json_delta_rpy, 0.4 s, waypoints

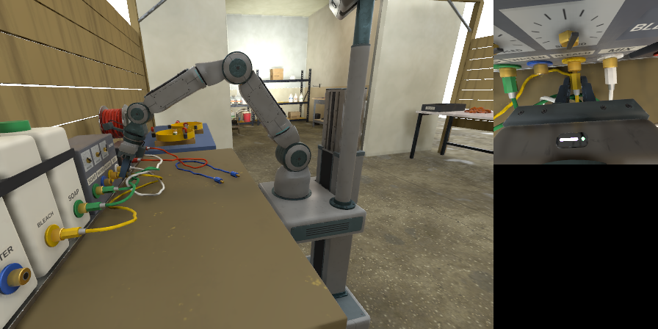R 688 -28 83, 41 -2 -91, 0 -100 2, 20. Base. Camera 410 800 350, -19 -93 -32, -98 21 -3

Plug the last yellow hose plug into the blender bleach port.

{"arm": {"position": {"x": 15.8, "y": 0.3, "z": -1.1}, "rotation": {"roll": 0.1, "pitch": -1.5, "yaw": 0.2}, "grip": 0.00}}
